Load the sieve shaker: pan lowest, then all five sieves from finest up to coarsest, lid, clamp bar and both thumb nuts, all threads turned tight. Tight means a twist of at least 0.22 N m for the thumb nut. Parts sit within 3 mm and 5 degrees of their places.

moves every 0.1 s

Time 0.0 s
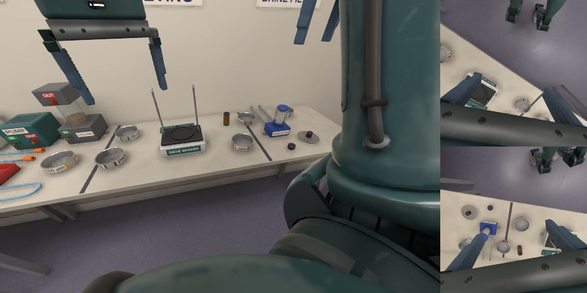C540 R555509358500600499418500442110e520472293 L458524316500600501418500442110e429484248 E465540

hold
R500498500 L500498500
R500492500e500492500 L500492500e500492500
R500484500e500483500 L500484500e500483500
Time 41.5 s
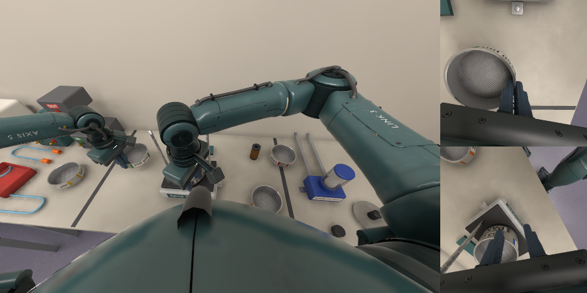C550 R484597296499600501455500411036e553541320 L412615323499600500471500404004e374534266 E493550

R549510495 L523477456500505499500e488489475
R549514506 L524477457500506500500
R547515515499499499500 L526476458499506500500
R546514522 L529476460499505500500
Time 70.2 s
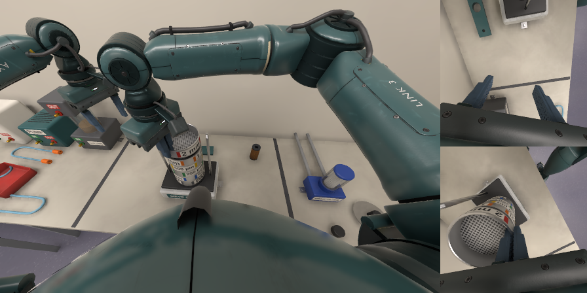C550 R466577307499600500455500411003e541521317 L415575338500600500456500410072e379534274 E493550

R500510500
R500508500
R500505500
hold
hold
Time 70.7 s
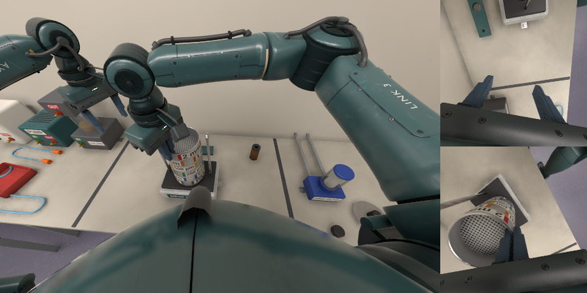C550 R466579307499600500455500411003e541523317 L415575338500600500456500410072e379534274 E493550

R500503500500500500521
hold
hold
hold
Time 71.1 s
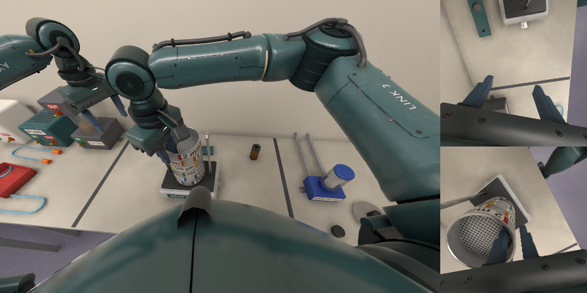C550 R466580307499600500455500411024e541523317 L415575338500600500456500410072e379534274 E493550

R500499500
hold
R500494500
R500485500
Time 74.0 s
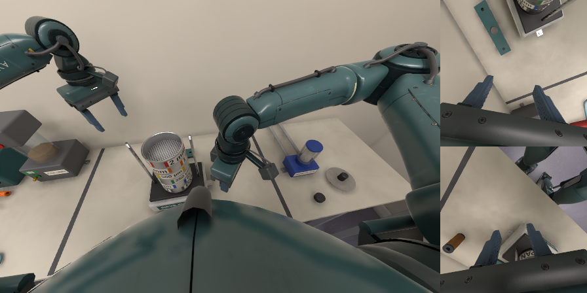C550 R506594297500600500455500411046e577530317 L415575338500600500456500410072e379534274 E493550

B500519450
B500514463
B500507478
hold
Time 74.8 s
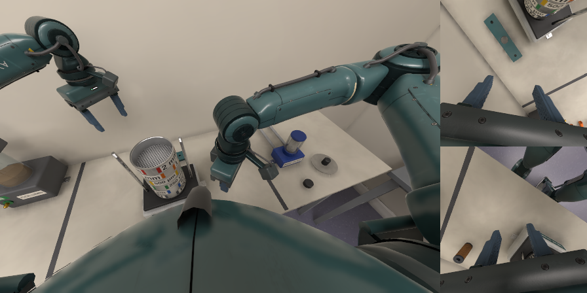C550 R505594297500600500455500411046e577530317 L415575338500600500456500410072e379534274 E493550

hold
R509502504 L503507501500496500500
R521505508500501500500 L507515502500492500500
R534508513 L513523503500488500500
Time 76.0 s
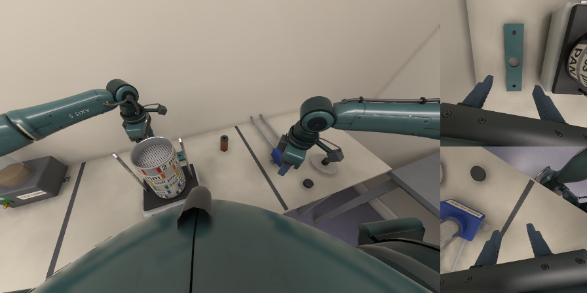C550 R555606316500600500451500413046e620536286 L433609343500600500519500402072e387548282 E493550

R549512519500502500500 L517532504501482500500
R549511519 L513526503500486500500
R548511519500501500500 L509517502500491500500
R548511520500502500500 L504509501500495500500
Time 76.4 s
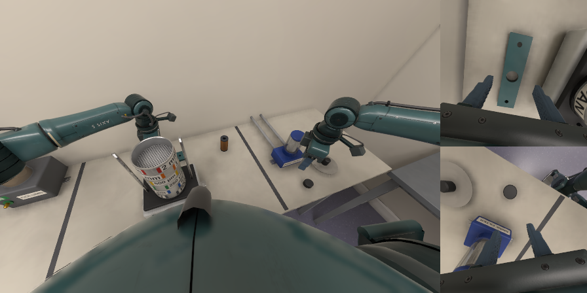C550 R577612324499600500449499414046e627538273 L438619344500600500537500407072e392554285 E493550

R548511520
R548512520501501499500 L500500500
R548512520501501499500
R547511519500502500500
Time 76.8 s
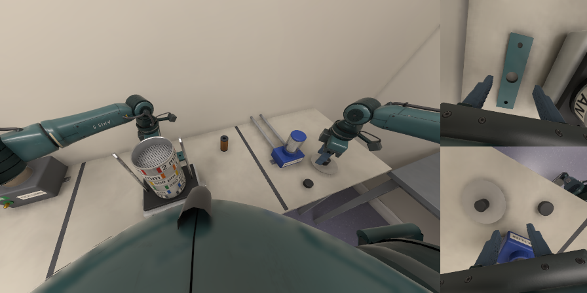C550 R598617333500600500447500415046e629539269 L438620344500600500538500408072e392554285 E493550

R545511519
R536509515
R525505510501501499500
R512502505
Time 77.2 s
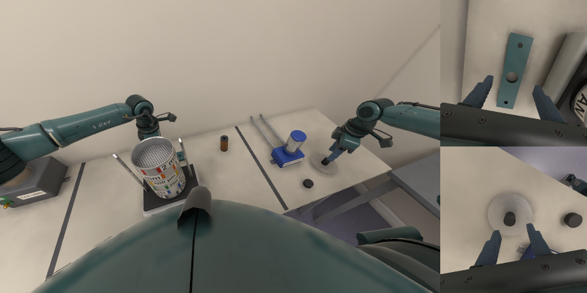C550 R612620339500600500445500416046e628540270 L438619344500600500538500407072e392554285 E493550

R503501502
hold
hold
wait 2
R500500501e500497503
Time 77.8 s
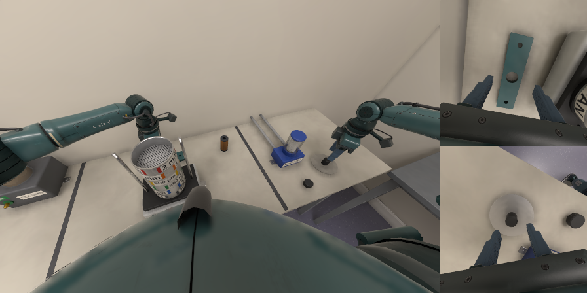C550 R612620339500600500446500416046e628540270 L438619344500600500538500407072e392554285 E493550

R501500501 L501500501
hold
R500500500
hold
hold
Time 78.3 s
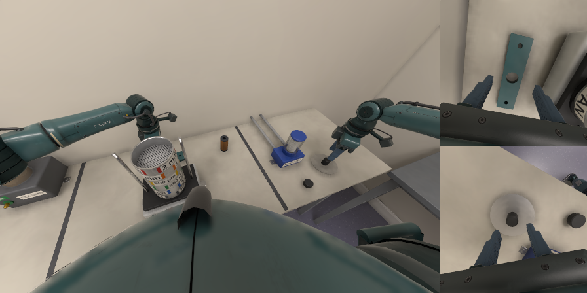C550 R613620339500600500445500416046e628539271 L438619344500600500538500407072e393554286 E493550

R501507500
R503516499
R503523499499500501500
R502526499
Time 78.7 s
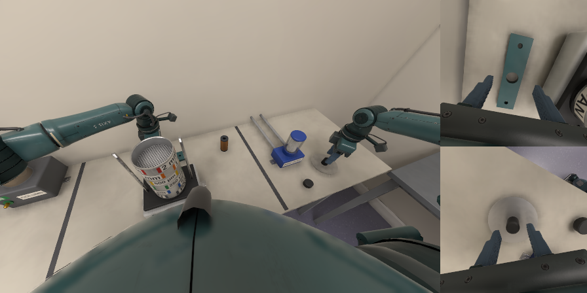C550 R614628339499600499445499416046e627540272 L438619344500600500538500407072e393554286 E493550

R501524500
R501518500
R501509500
hold
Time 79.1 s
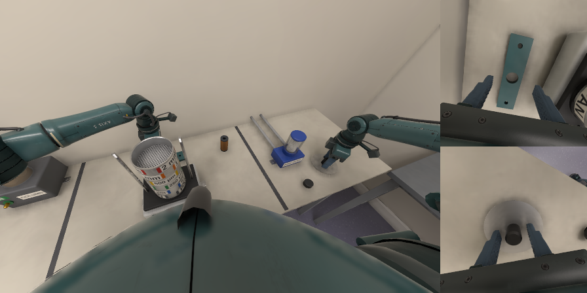C550 R614635339499600499445499416046e626543275 L438619344500600500538500407072e392554286 E493550

R499500500
R499500500500500500460
R500500500500500500460
R500500500500500500460
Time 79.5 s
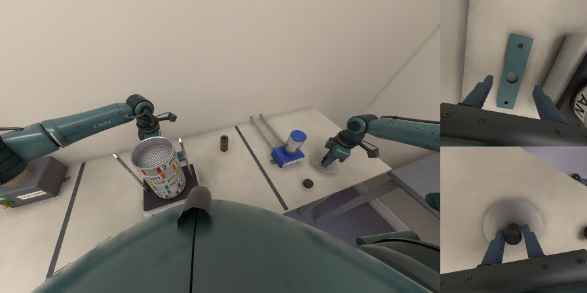C550 R614635339499600499445499416028e626543275 L438619344500600500538500407072e393554286 E493550

hold
hold
hold
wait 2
R499490498
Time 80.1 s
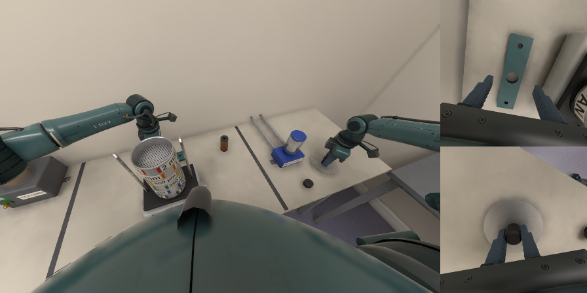C550 R614634339499600499445499416025e626543275 L438619344500600500538500407072e393554286 E493550

R495479494
R486470487500499500500
R477466479
R471465476500499500500
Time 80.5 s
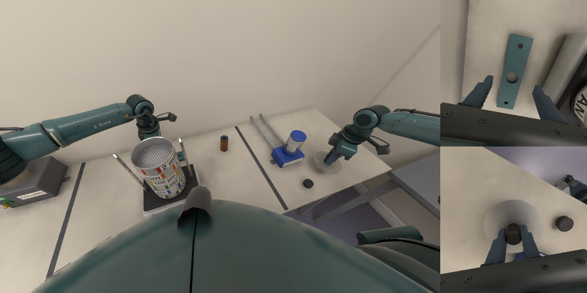C550 R606621332500600500446500416025e629540267 L438619344500600500538500407072e393554286 E493550

R466467476
R462469479500499500500
R460470482
R457472486
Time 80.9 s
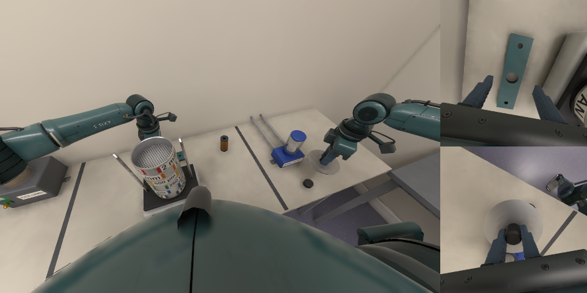C550 R590607323500600500447500415025e631538262 L438619344500600500538500407072e393554286 E493550

R455474488499499501500
R454474490e494493521 Le500501500
R454474491500499500500
R454475492500499500500
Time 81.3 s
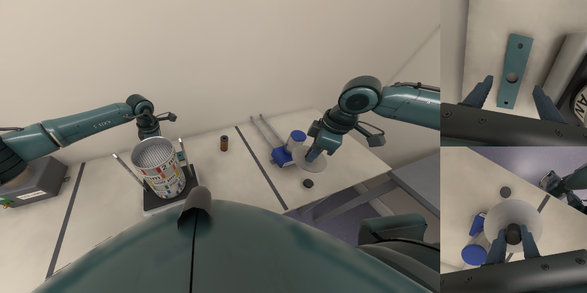C550 R569595319500600500448500414025e628535270 L438619344500600500538500407072e393554286 E493550

R454476493
R454475494500499500500
R453475494500498500500e477484537
R453475494
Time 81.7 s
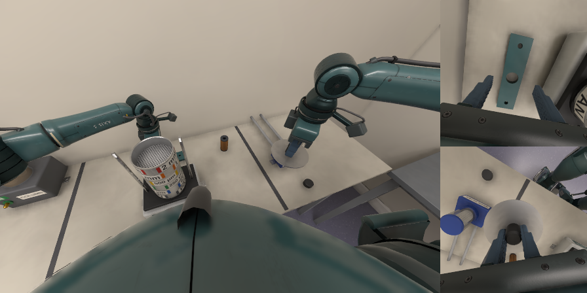C550 R548584316500600500450500413025e619530286 L438619344500600500538500407072e393554286 E493550

R454474494
R455474494499499501500
R455475494
R454475494500499500500e461477527
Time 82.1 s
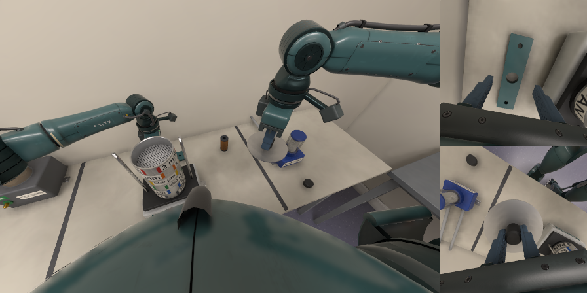C550 R528573313500600499451499413025e604522301 L438619344500600500538500407072e392554286 E493550

R453475495
R453477495500499500500
R452478495
R451479495500499501500
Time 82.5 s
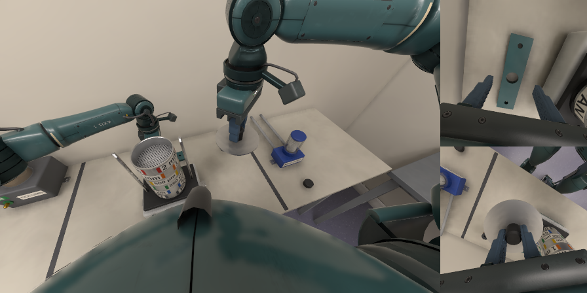C550 R507562311500600499452500412025e584513311 L438619344500600500538500407072e393554285 E493550

R451482495500498501500e453483509
R451485495
R449487496
R448490496501499500500
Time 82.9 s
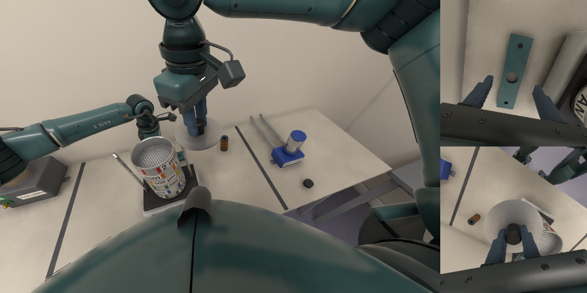C550 R484556309500600499454499411025e562507314 L438619344500600500538500407072e393554286 E493550

R448493496
R449496496500498501500e451496494
R451499497e454497491
R462501498e463501492
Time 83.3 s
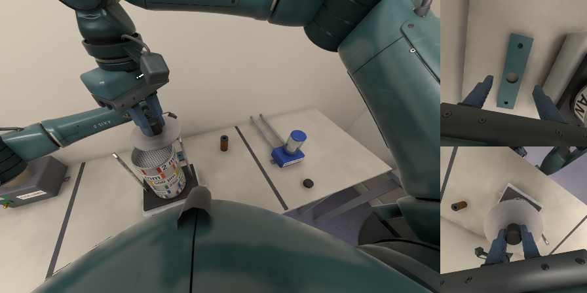C550 R462555307500600499455499410025e539505311 L438619344500600500538500407072e393554286 E493550

R474501498
R485501500
R493501500
R497500500
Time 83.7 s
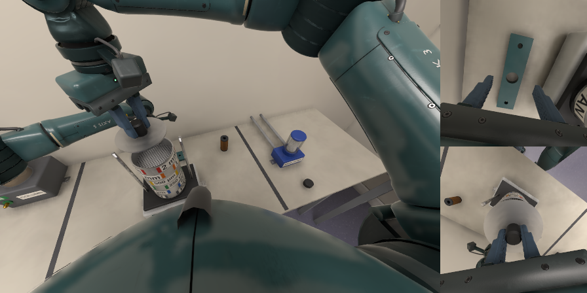C550 R456555307500600499456499410025e531506309 L438619344500600500538500407072e393554286 E493550

hold
hold
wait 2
R501510501 L500508499
R500521501 L499517499
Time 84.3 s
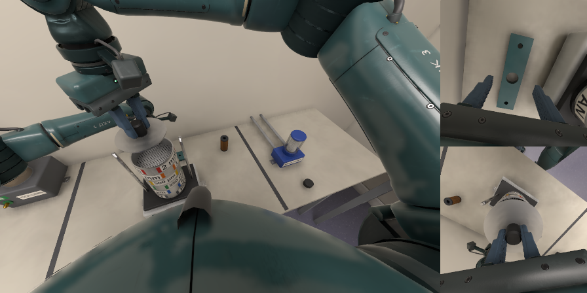C550 R456557307500600500455499410025e531507310 L438620344500600500538500407072e393555286 E493550

R500528501500499500500 L499526500501500501500
R500530501 L500530501
R500523501 L500527500
R500514500e500503501 L500519500500499500500
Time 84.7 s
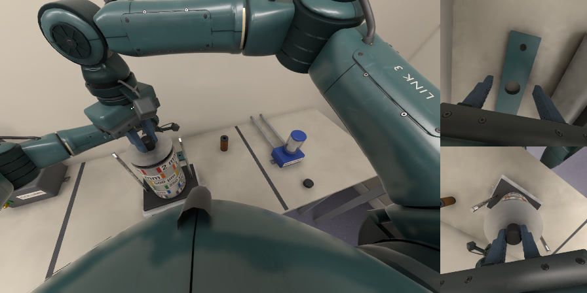C550 R456569307500600499456499410025e531513312 L438632344499600500538501407072e395560285 E493550

R500510500 L500510499
R500509500 L500503500
R500505500
hold
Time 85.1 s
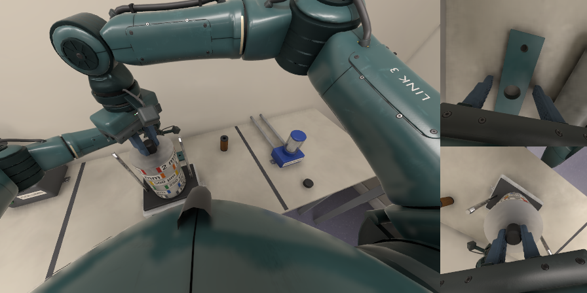C550 R456571308500600500456499410025e531513312 L438635344499600500539501408072e395561286 E493550

L500501500500500500460
L500500500500500500460
L500500500500500500460
L499500500500500500460
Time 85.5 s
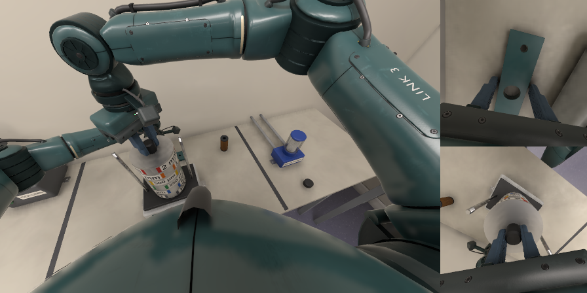C550 R456571307500600500456499410025e531513312 L438635344499600500539501408052e395561286 E493550

L499500500500500500460
L500500500500500500490
L500500500500500500490
L500500500500500500490
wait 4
R500505500500500500517
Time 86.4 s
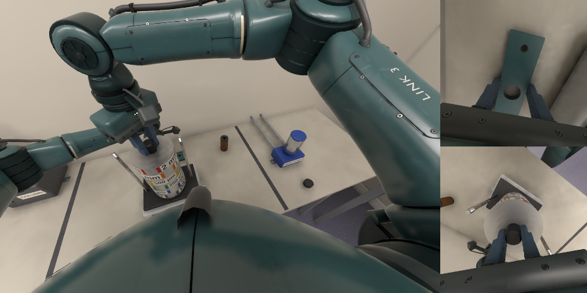C550 R456571307500600500456499410025e531513312 L438635344499600501539501408048e395561285 E493550

hold
hold
hold
R500495500 L500495501
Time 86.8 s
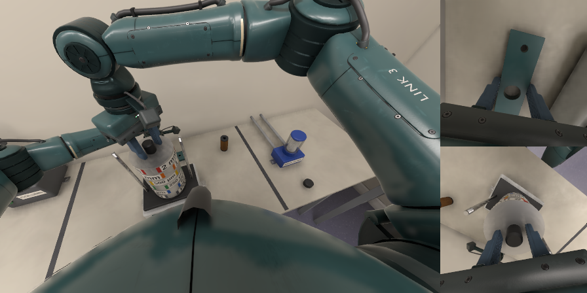C550 R456572307500600499456499410042e531514312 L438635344499600500539501408048e395561285 E493550

R500485500 L501486500
R504476498500499500500 L502471499
R512472494501496500500 L504457498500501500500
R525476492501491500514 L505449497e493475502
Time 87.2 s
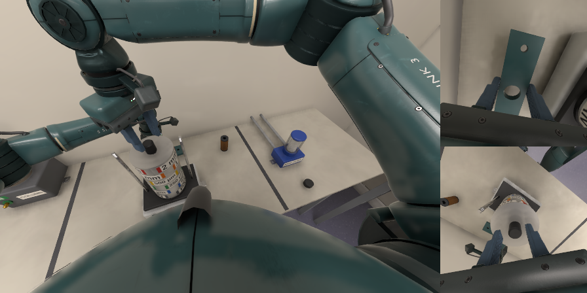C550 R460562306499600500461500408042e534510312 L439620343500600501538501407048e393556285 E493550

R540486491500486500500 L506448496
R548497493500483500500e545498508 L507449496499501500500
R550507497500483499500e547504507 L507449496
R550514501500483499500e548512506 L507448495500501500500
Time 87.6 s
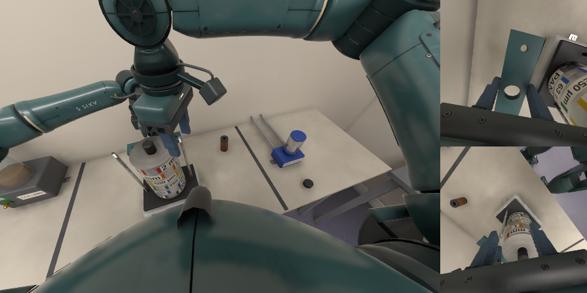C550 R481562304499600501484501401056e552509315 L442598341500600500537500407048e391546286 E493550

R549518504500483499500e548517504 L508449494500501500500
R548521505500483499500e547517500 L509450492
R547523506500483499500e547519497 L510451488500501500500
R545524507499484499500e546521494 L511452483
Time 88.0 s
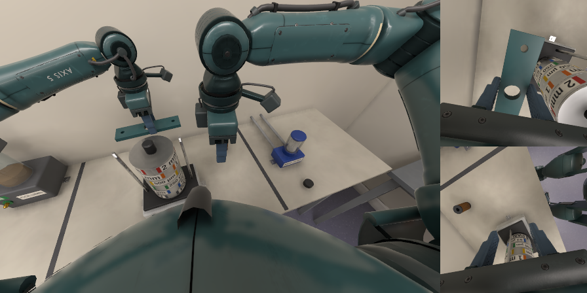C550 R502571306499600501511501401056e574517315 L446576336500600501536501407048e391536287 E493550

R545525507499484499500e545519489 L513454479499501500500e500470499
R545526506500483499500 L515460474499502500500e499465495
R544526506501483500500 L516466467e499468493
R544526506500483500500 L517476461500501500500e498479493
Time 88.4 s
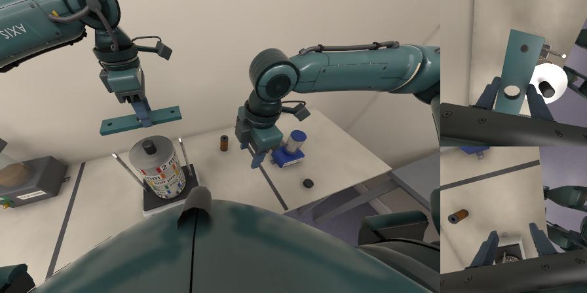C550 R519582309499600500533501405056e594526309 L452561325500600501534501406048e391523285 E493550

R544526505500482499500 L517488459e498489495
R543527505500482499500 L514498465499501500500e498495497
R543527506500482499500 L510503477
R544527506500482500500 L506504488
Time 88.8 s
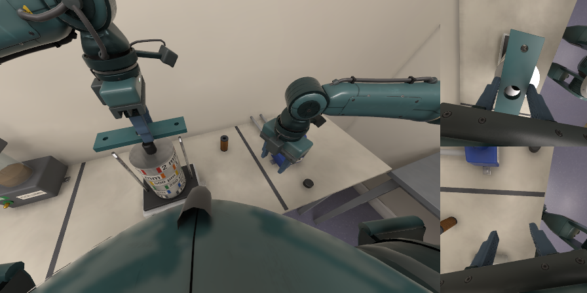C550 R541595311500600500560500420056e612533296 L458559310499600500532500405048e390520283 E493550

R544527505500483500500 L503503494
R543527505501483499500 L502502497
R543527505501482499500
R544527505500482500500
